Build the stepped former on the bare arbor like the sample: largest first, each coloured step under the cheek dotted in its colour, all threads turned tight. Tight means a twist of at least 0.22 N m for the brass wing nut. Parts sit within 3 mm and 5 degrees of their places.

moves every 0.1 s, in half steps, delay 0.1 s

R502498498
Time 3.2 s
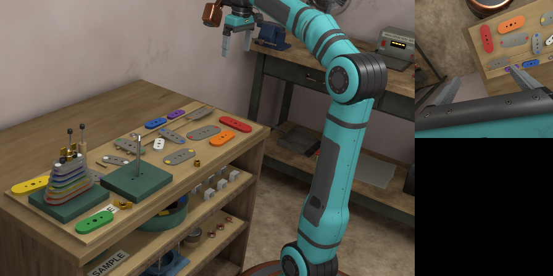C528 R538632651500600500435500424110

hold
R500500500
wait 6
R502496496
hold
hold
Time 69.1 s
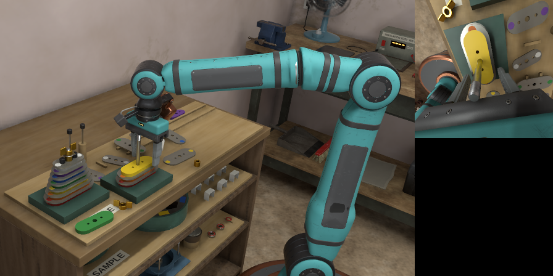C528 R475676539500600500418500557061

R569504595500506500500
R582522612500508500500
R588536622500508500500
R590540624502510500500
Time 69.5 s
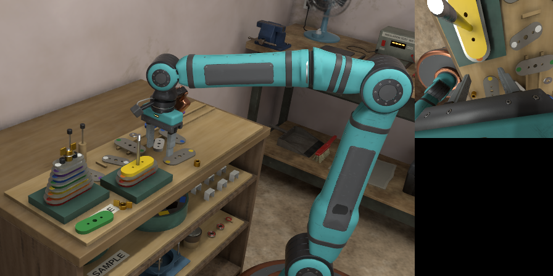C528 R485677554500600499420500560061

R586540618502508500500
R577536606502508500500
R562528585
R547522564502504500500
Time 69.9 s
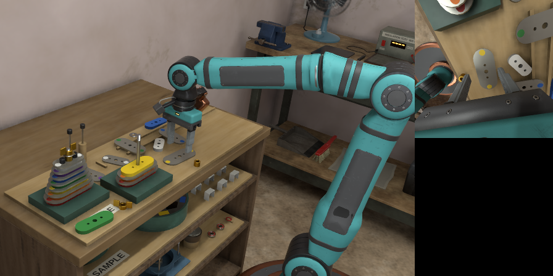C528 R498683572500600499423500564061

R530512539
hold
hold
hold
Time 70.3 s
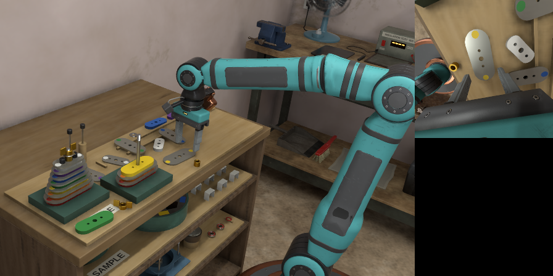C528 R503685579500600500424500564061

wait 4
R500498498
hold
hold
hold
R502516500
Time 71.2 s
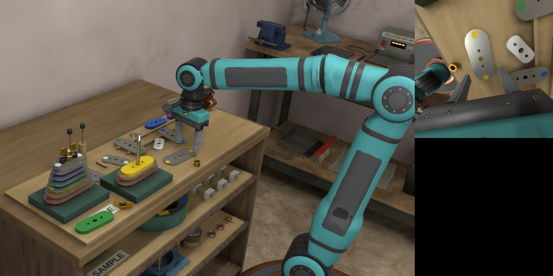C528 R503685579500600500424500564061

R502532500
R502540500
R502534500
R502520500
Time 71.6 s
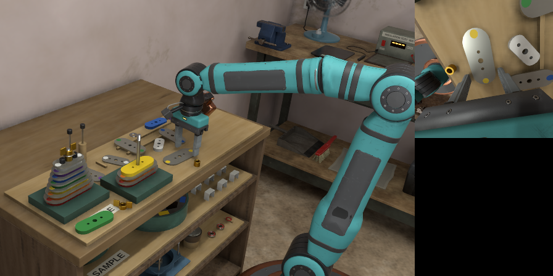C528 R503690579500600500424500564061

hold
hold
R502500498500500500483
hold
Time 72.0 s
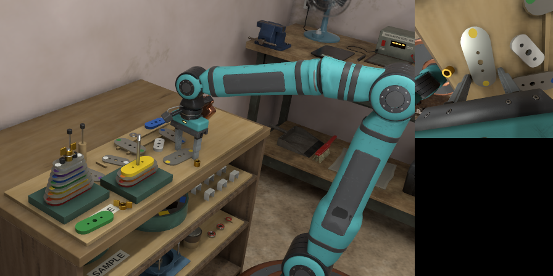C528 R503692579500600500424500564060

hold
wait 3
R498480496
R493458488
R481428471
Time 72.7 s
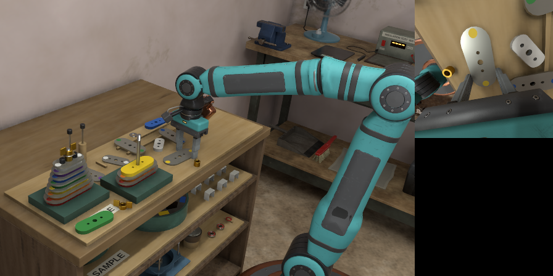C528 R503692579500600500424500564052

R470406451500498500500
R455388434500496500500
R448378422500494500500
R444374417498494500500
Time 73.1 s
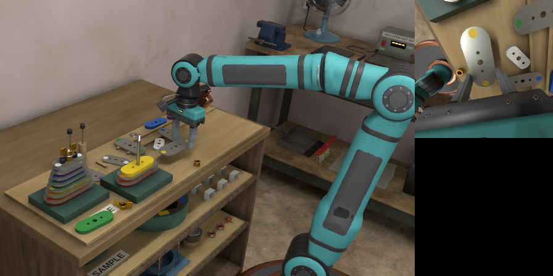C528 R498679573500600500423500564052

R444374415498494500500
R442384415498494500500
R442398413498494500500
R442430411498494500500
